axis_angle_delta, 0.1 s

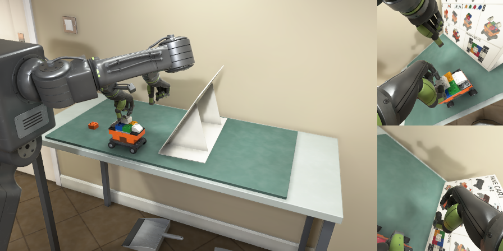R 570 -231 162, 0 -1 -100, 100 -2 0, 11, tips 18 28 107, 18 65 108, 6 43 74, -10 40 66, -22 39 60. L 438 -163 136, 0 0 -100, -100 3 0, 7, tips 17 -31 106, 18 -63 107, 7 -45 63, -10 -43 56, -22 -42 50. Base. Camera -550 -770 693, 84 29 -45, 35 -94 4

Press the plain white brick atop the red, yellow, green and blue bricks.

right position: 0.0 0.0 0.0; gripper: 1.1; thumb: 0.0 0.0 0.0; index: 0.0 0.0 0.0; middle: 0.0 0.0 0.0; ring: 0.0 0.0 0.0; little: 0.0 0.0 -0.1
left position: -0.1 0.1 -0.3; gripper: 0.0; thumb: 0.0 -0.8 -0.4; index: 0.1 0.7 -0.3; middle: 0.0 0.0 0.0; ring: 0.0 0.1 0.0; little: 0.0 0.0 0.0
base: 0.0 0.0 0.0
